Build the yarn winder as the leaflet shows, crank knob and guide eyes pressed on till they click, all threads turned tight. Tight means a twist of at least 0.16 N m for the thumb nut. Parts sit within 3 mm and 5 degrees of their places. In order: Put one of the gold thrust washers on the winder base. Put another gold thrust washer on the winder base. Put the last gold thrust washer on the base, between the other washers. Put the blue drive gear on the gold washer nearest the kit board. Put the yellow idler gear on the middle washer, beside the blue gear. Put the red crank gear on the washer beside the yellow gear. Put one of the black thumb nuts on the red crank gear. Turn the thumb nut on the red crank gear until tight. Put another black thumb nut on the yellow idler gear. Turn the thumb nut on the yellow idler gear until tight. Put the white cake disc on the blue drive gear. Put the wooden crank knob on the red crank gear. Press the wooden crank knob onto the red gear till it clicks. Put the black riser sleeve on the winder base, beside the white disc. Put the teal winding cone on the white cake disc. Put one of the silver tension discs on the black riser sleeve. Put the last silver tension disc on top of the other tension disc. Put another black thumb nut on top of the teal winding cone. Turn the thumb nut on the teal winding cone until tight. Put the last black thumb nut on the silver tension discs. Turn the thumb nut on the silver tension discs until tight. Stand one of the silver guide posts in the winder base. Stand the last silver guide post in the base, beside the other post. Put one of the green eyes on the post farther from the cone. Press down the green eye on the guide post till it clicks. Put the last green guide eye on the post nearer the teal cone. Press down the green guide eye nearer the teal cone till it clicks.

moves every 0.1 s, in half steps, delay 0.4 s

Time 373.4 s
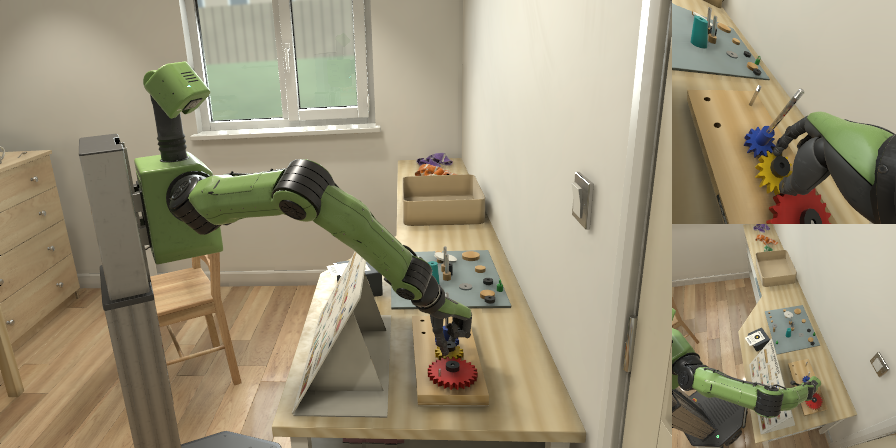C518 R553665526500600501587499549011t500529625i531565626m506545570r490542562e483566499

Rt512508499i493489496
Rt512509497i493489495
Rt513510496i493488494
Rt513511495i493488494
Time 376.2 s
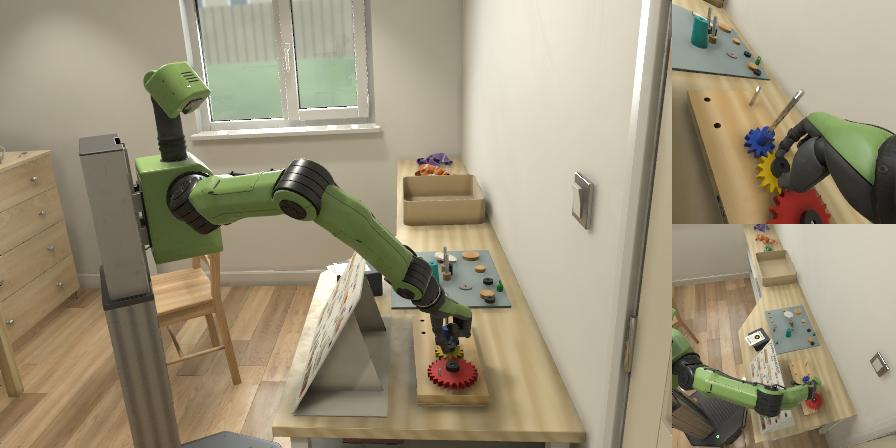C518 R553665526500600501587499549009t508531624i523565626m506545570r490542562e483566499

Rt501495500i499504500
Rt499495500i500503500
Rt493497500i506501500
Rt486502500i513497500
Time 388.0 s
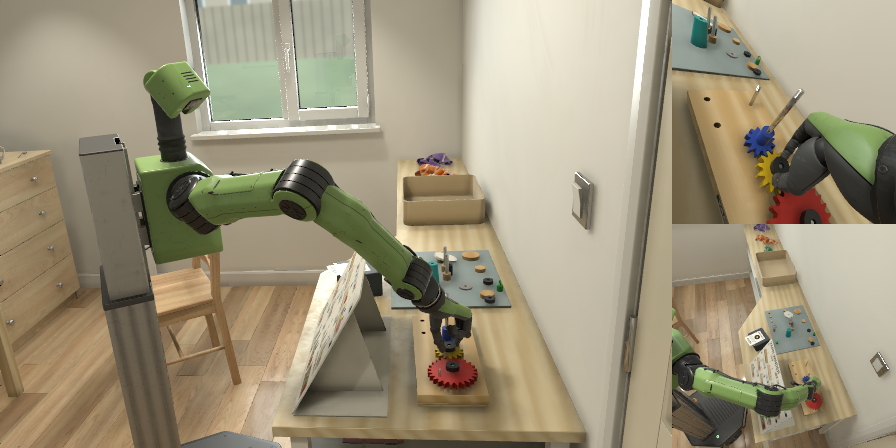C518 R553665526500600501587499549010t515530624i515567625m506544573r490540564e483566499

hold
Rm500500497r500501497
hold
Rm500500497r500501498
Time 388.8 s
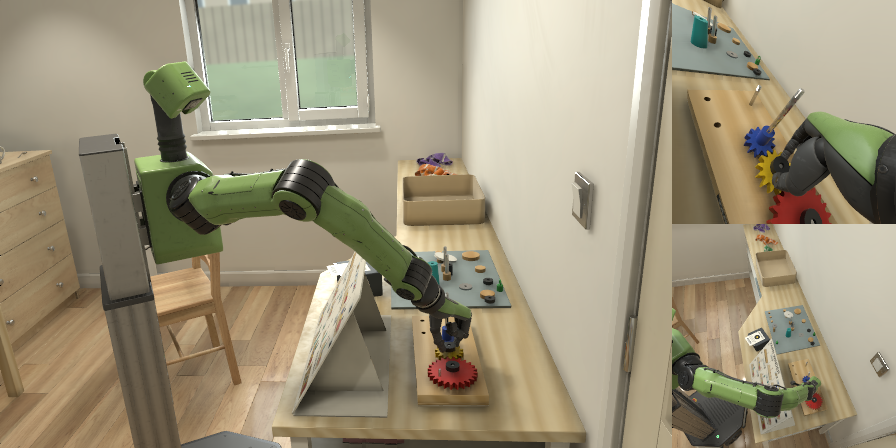C518 R553665526500600501587499549010t515531624i515567625m507544565r490541557e483566499

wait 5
Rt501514496i502486496
Rt500502499i500498499m500500502r500500501
Rt500495500i500505500r500499502
Rt497496500i504504500m500500503r500499503
Rt491499500i510501500m500500503
Rt486504500i514496500r500500502
Rt486507500i513493500
Rt493509500i506492500m500500501r500500502
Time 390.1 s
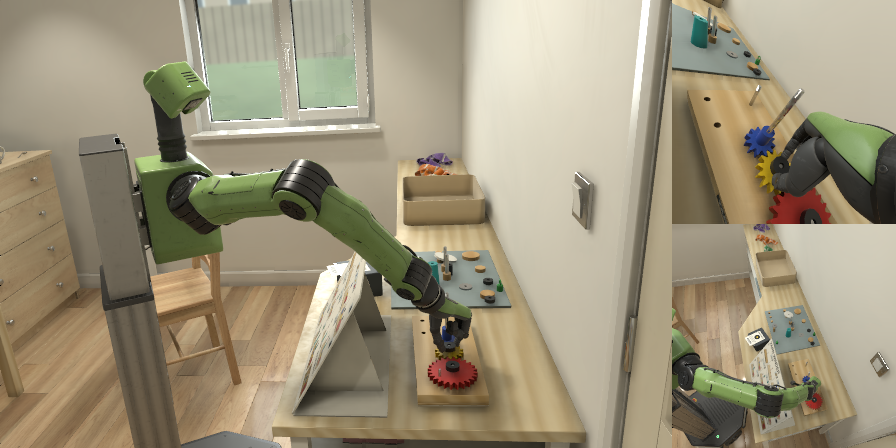C518 R553665526500600501587499549014t515528624i515570625m507545564r490542557e483566499

Rt502512499i498489498
Rt510515498i493486496m500500501
Rt512514498i493486496m500500501
Rt513508499i494490497
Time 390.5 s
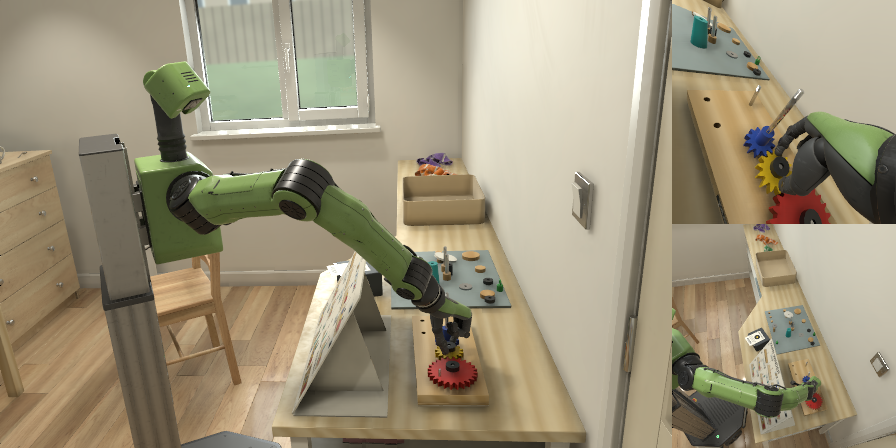C518 R553665526500600501587499549011t501530624i529567625m507545567r490542559e483566499

Ri494490496
Rt513509498i493489496m500500501
Rt514510496i493489495r500500501
Rt514511496i493488495
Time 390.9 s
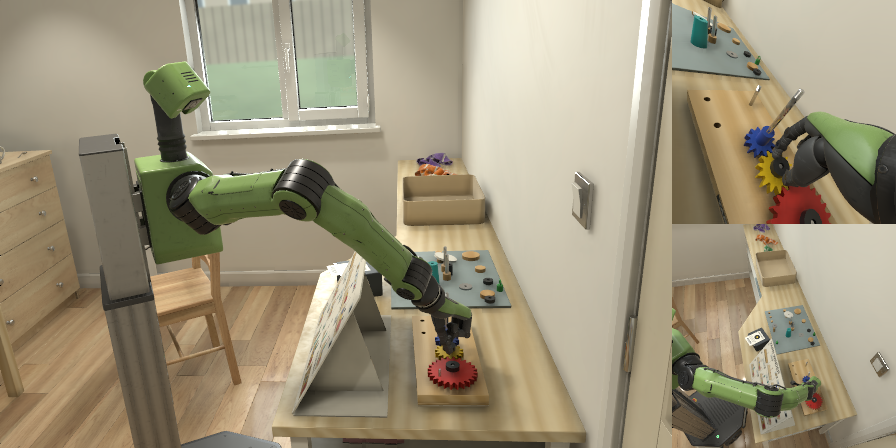C518 R553665526500600501587499549000t501537624i529561625m507545568r490542561e483566499

Rt515513495i493488495
Rt515513495
Ri496486496
Rt515515496
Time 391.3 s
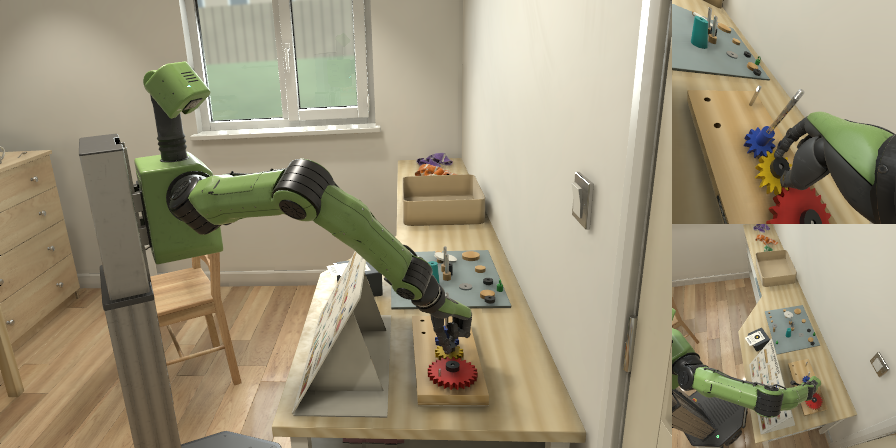C518 R553665526500600501587499549004t503534624i525563625m507545569r490542561e483566499

Rt511496501i496503500
Rt511494501i497505500
Rt507495500i498505499
Rt496499500i506501500
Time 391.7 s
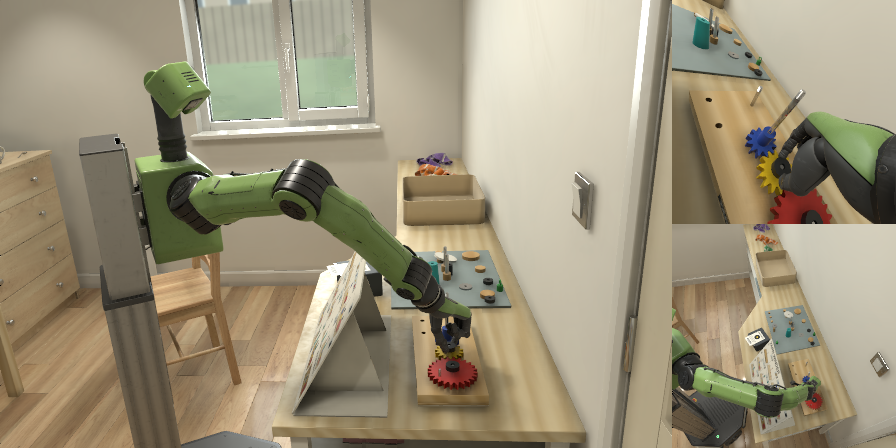C518 R553665527500600502587499550008t506532623i518566625m507545569r490542562e483566499

Rt487503500i513497500
Rt483507500i515493500
Rt488508500i510492500
Rt498510500i502491499
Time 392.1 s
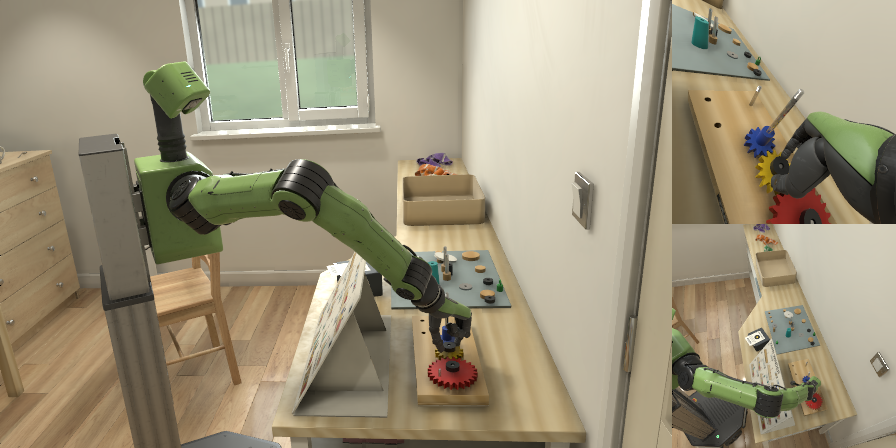C518 R553665526500600501587499549016t516526624i515571625m507545569r490542562e483566499

Rt508513499i495487497
Rt512515498i492485496
Rt513509499i493488496
Rt514509499
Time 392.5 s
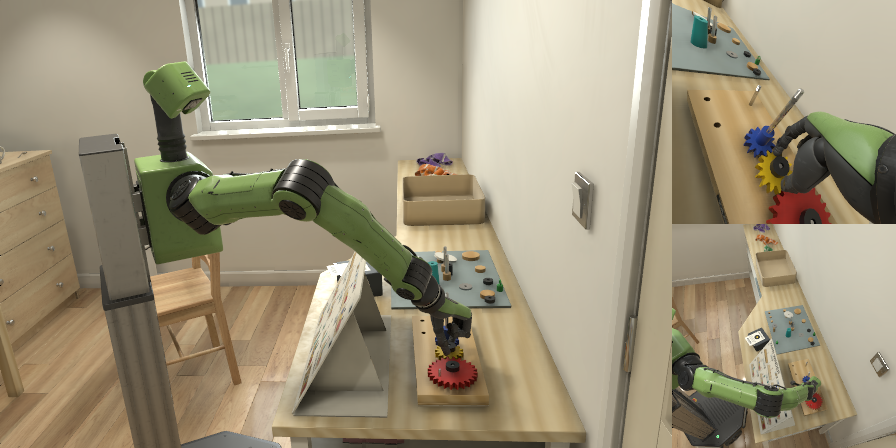C518 R553665526500600501587499549008t499532624i530565625m507545569r490542562e483566499

Rt514509498i494488496
Rt514510497i493488495
Rt516510496i493488495
Rt516511496i493487495
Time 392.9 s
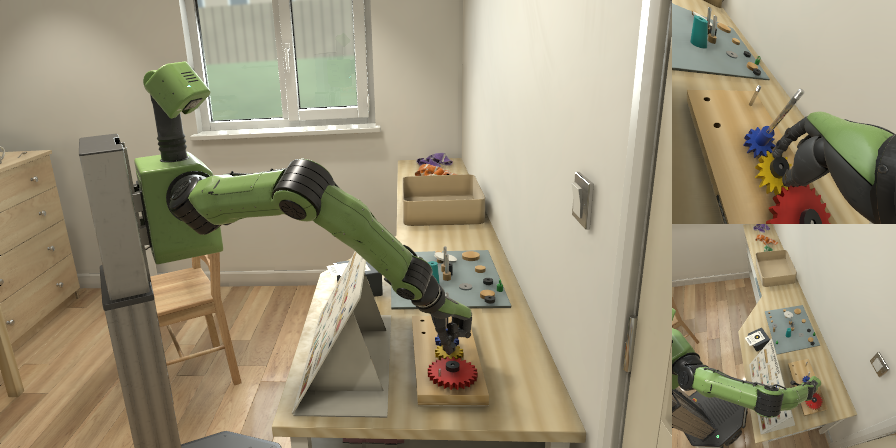C518 R553665526500600501587499549002t501537624i528563626m507545569r490542562e483566499

Rt517511496i494487495
Rt517512496
hold
Rt514510498i499487496
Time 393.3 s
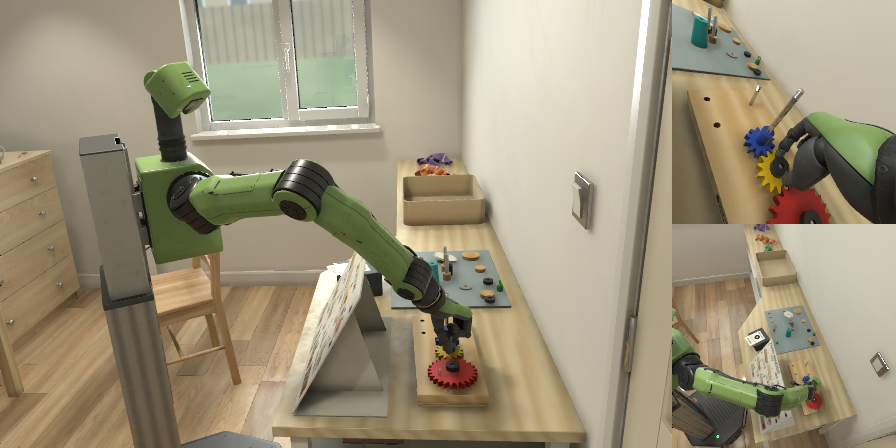C518 R553665526500600501587499550003t502536623i524564626m507545569r490542562e483566499

Rt514501500i498496498
Rt514493502i497504500
Rt512493501i497505500
hold
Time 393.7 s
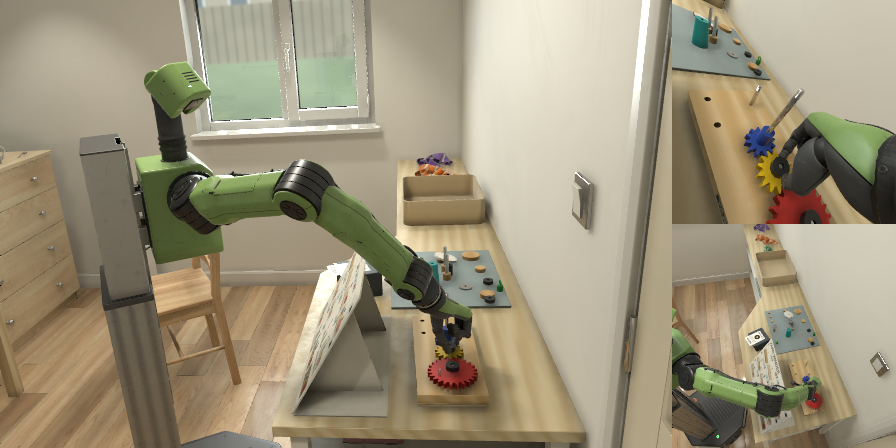C518 R553665526500600502587499550006t503534622i518566625m507545569r490542562e483566499

Rt501498500
Rt499499500
Rt500499500
Ri500499500m500500501
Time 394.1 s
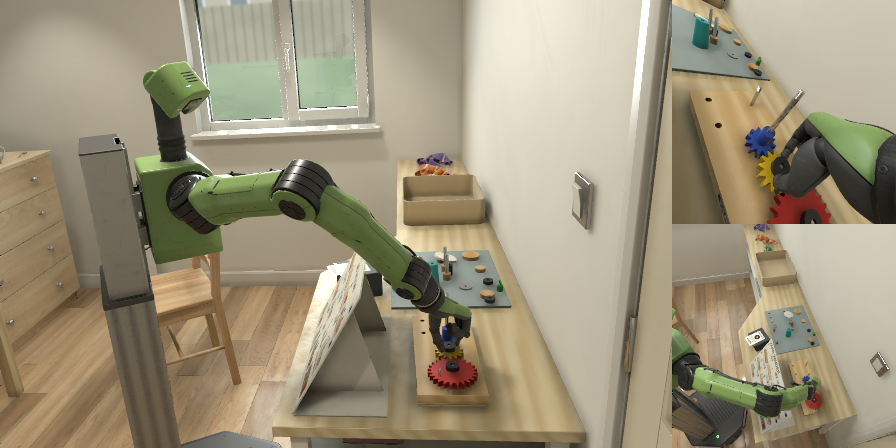C518 R552665526500600501587499550015t515528624i515571625m507545569r490542562e483566499

Rt500498501i501498500m500499504r500498504
Rt499498501
Rt499497500i500501500m500499504
Ri500501500
R501496502500498500500t500498500
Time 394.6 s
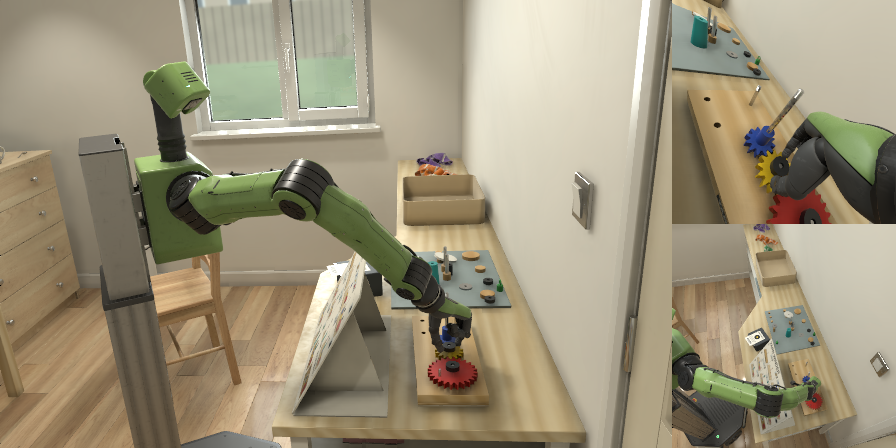C518 R553665526500600501587499549018t516525624i514572625m507545569r490542562e483566499

R501486502500486500500
R504474499497476499500
R511462490499472498500
R519452481500476500500
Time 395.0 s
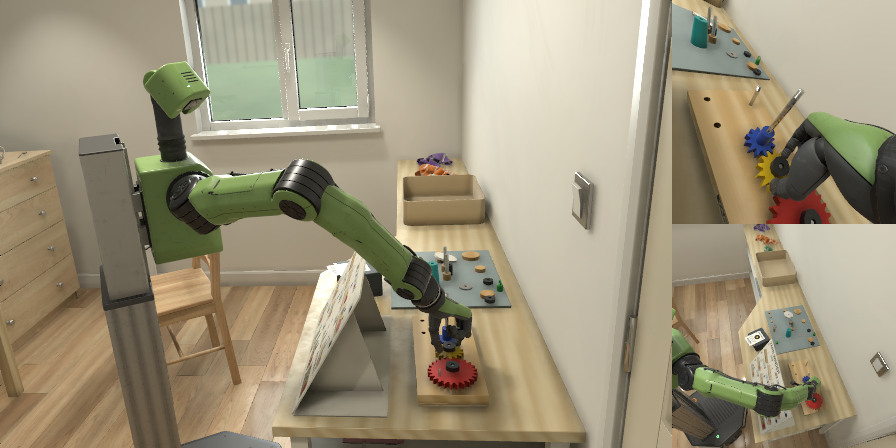C518 R553665526500600501587499549020t515522624i515572625m507543574r490540566e483566499

R529440472502482499500
R532432464500486500500
R533426460500488500500
R527426460499488503500
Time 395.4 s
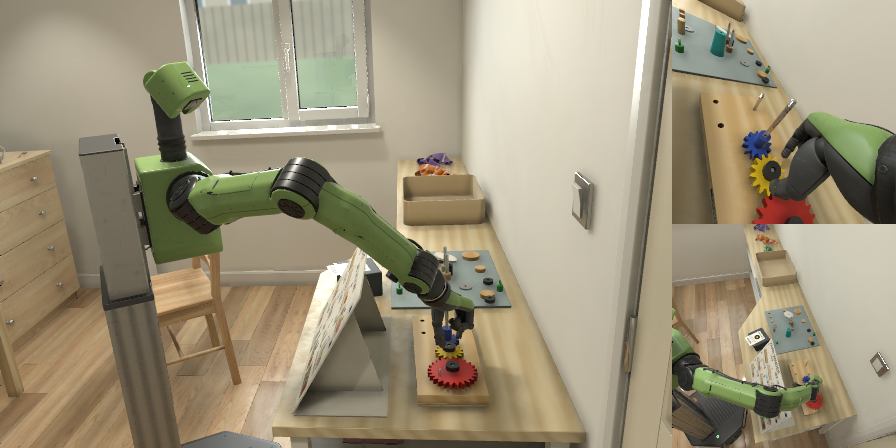C518 R554659525501600501578499562021t515521624i515572625m507543574r490540566e482565499

R520434464499490503500
R515444470498492501500
R511454475
R506464481498496501500
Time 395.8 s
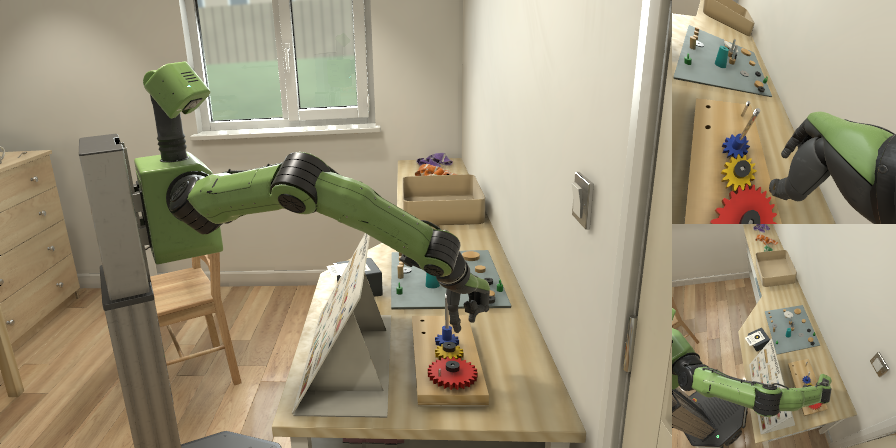C518 R561646518501600502571499570021t515521624i515572625m507543574r490540566e482563499

R503480491
hold
hold
hold
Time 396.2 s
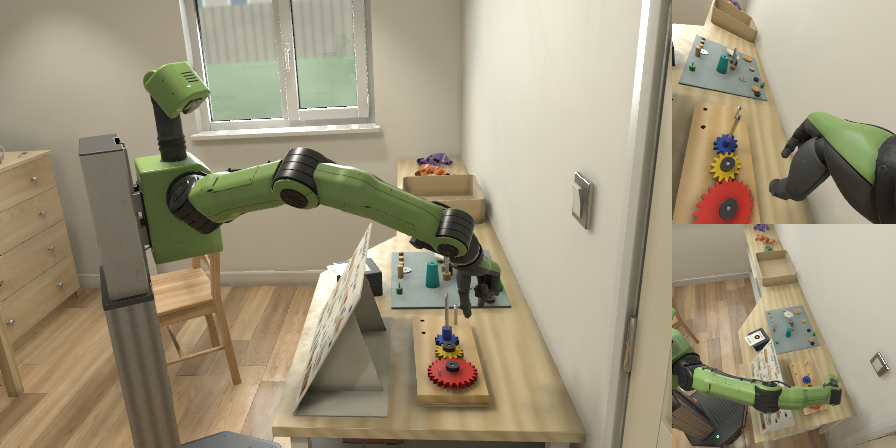C518 R564635512500600501568499573021t515521624i515572625m507543574r490540566e483561501

hold
B500500505
B500500514
B500500526
R501500504 B500500536
B500500545
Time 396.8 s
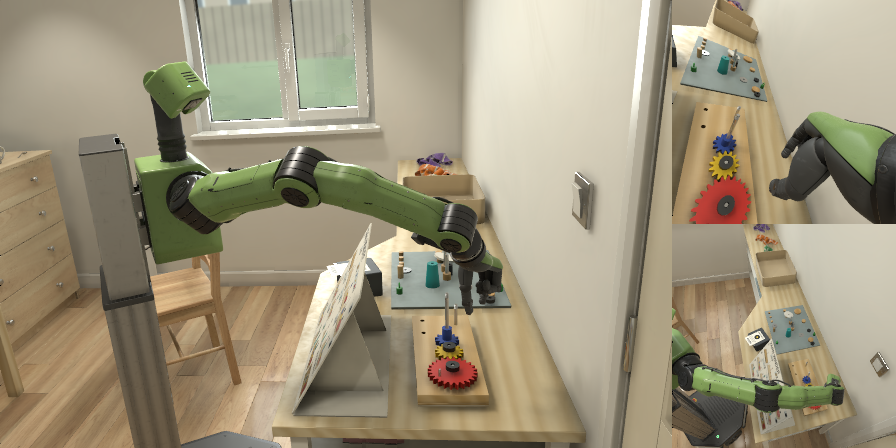C518 R564633511499600500567500574021t515521624i515572625m507543574r490540566e483561502

R501498504 B500500553
B500500560
B500500567
R499500504 B500500573
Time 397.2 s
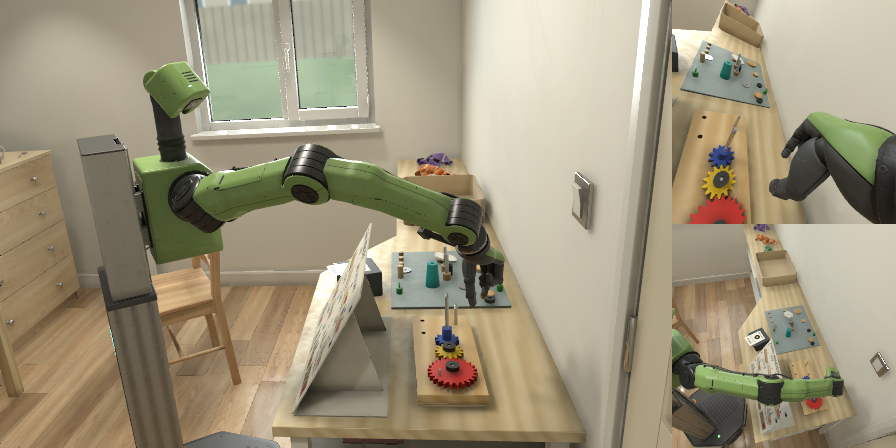C518 R568633522499600500562500578021t515521624i515572625m507543574r490540566e488561508

B500500579
B500500582
B500500585
B500500586
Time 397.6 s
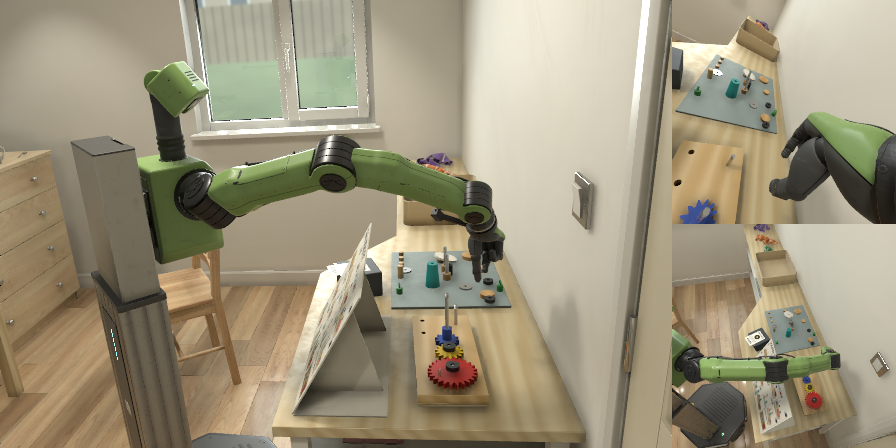C518 R576633553499600500549500587021t515521624i515572625m507543574r490540566e499560526

B500500587
B500500585
B500500584
B500500580
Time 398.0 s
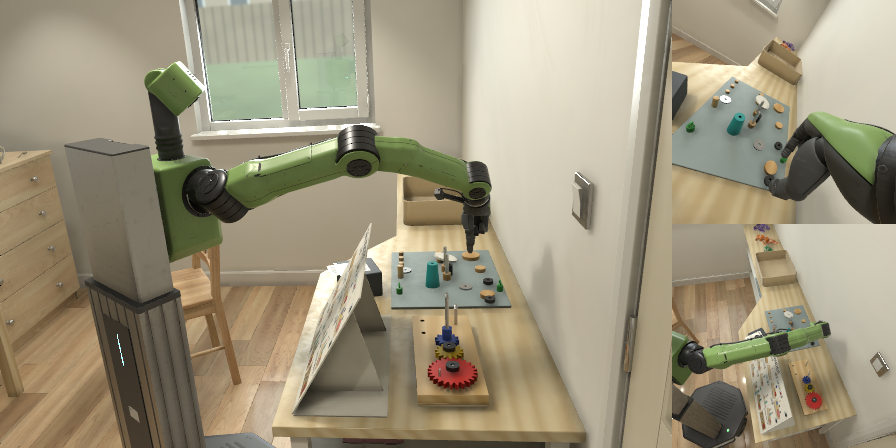C518 R578633598499600500527500596021t515521624i515572625m507543574r490540566e510560553

B500500575
B500500570
B500500563
B500500555
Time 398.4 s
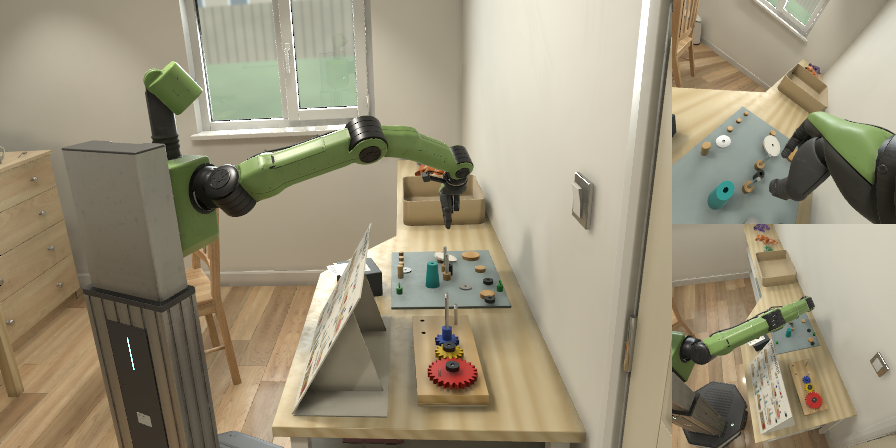C518 R569633644499600500503500600021t515521624i515572625m507543574r490540566e514560584

R501498498 B500500546
B500500538
R502500497 B500500528
B500500518
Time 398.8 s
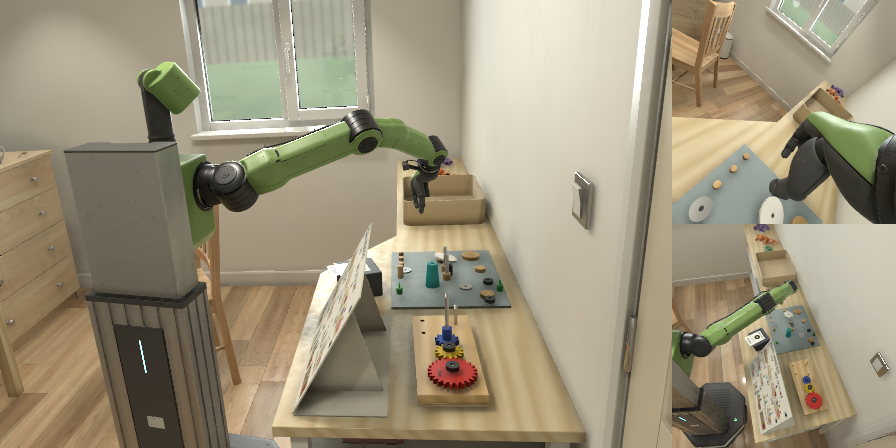C518 R551633682499600499481500598021t515521624i515572625m507543574r490540566e510560614

B500500508
R501500496
hold
hold
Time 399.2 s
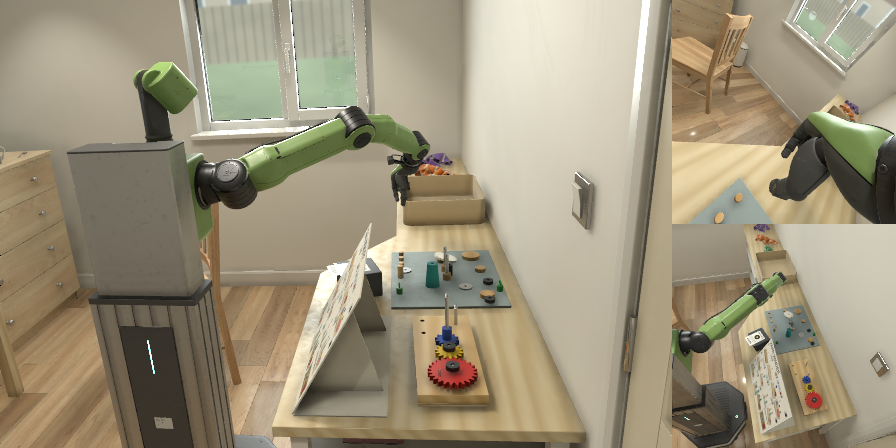C518 R541633697500600499472500596021t515521624i515572625m507543574r490540566e507560624

R499498502
hold
hold
hold
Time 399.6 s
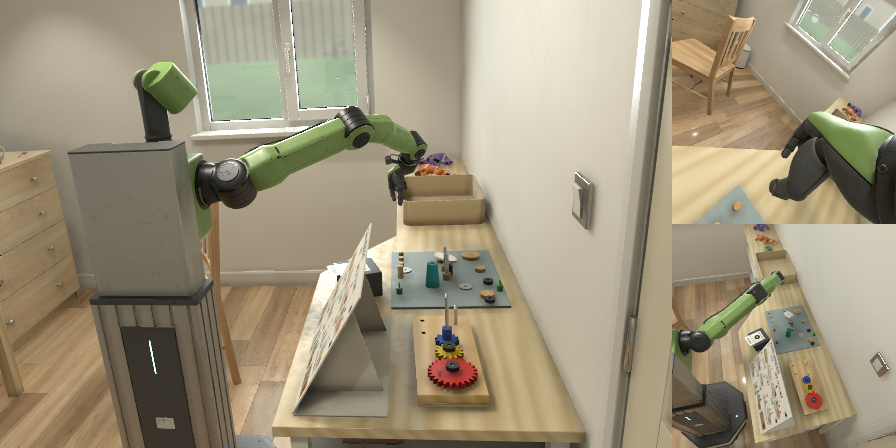C518 R540633699499600500470500596021t515521624i515572625m507543574r490540566e507561625

R523490501511510496500t500493500i500507500
R548480502522520496500t500484500i500516500
R561474500529526494500t500477500i500523500
R562474499529528494500t500481500i500518500
R561474500528528492500
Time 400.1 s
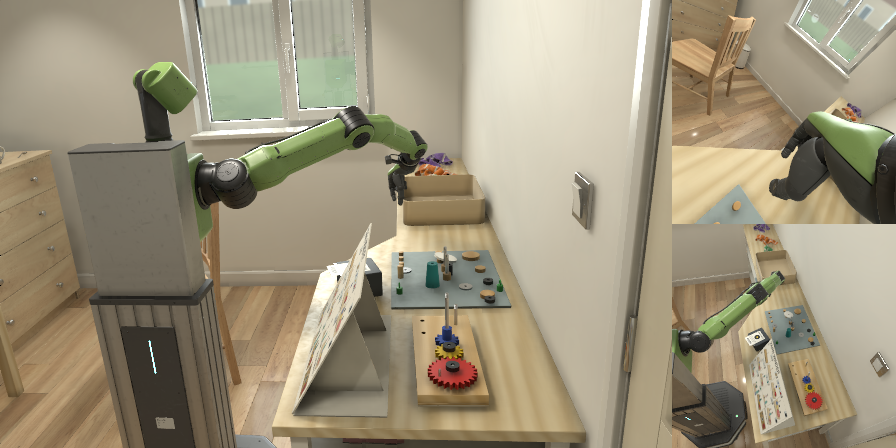C518 R540633699500600500471500596021t515521624i515572625m507543574r490540566e507561625

R558472500528526492500
R557472499528526492500
R556472496528528492500
R556470493527528494500
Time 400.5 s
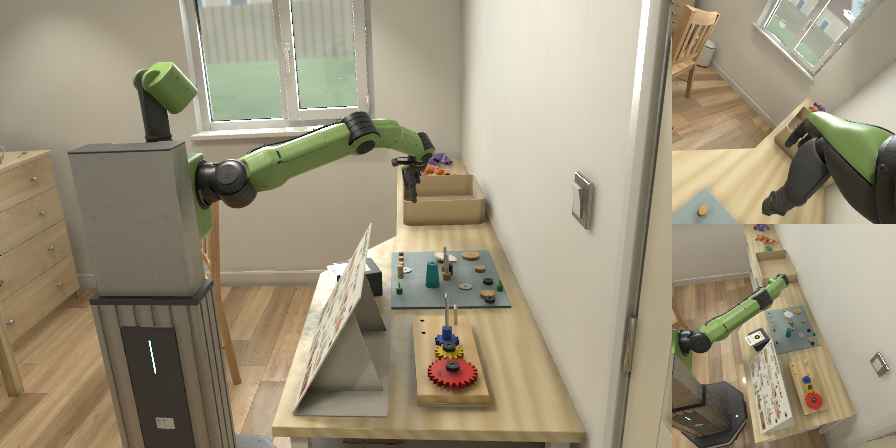C518 R553628700506598519489482598057t515498625i515596626m507543574r490540566e510563617

R555468492527528494500
R555468492525528493500
R550468491525530493500
R550468488525530493500
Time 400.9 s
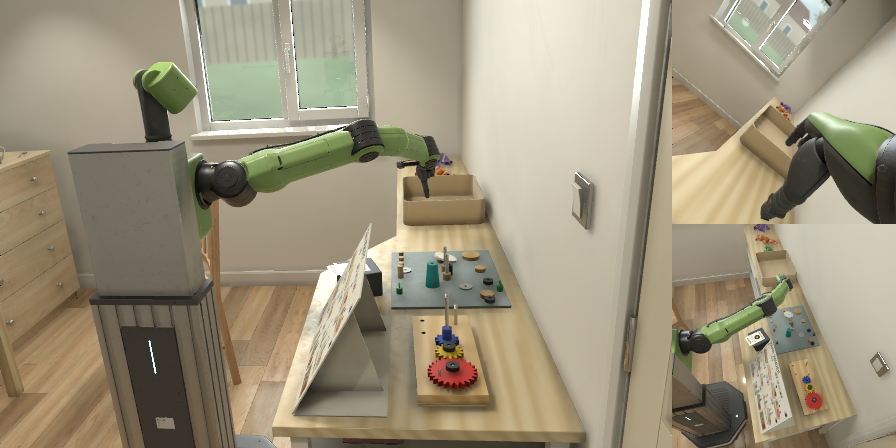C518 R566621700517591537508461592059t515496625i515597626m507543574r490540566e513567607

R549466487527530494500
R547466486527530494500
R547464483524530494500
R544462480524530494500
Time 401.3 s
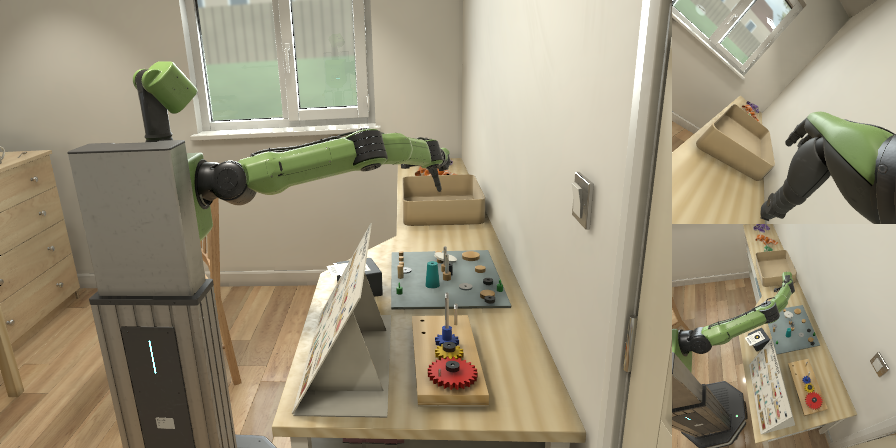C518 R576615699528584547522447582059t515496625i515597626m507543574r490540566e514571602

R541460477524532494500
R540460476522532496500
R538460475521534497500
R535458472523534499500
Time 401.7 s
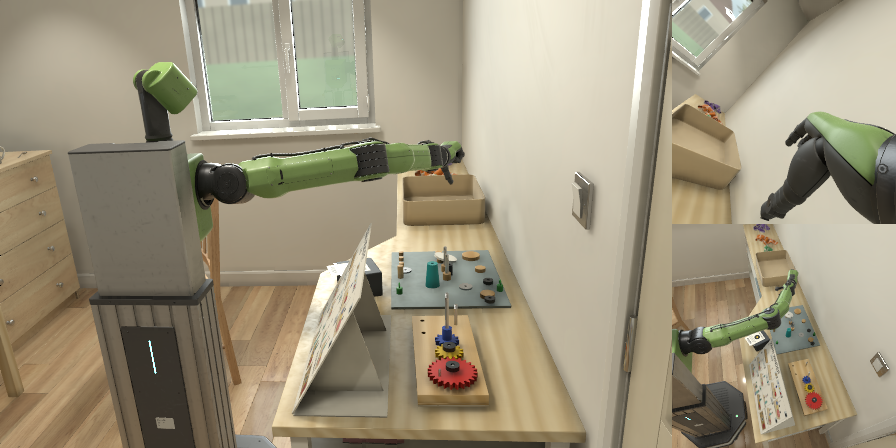C518 R587607696542574553535433565059t515496625i515597626m507543574r490540566e515577597

R532458470521534500500
R530456465520534502500
R529456464520534502500
R524456460520534504500
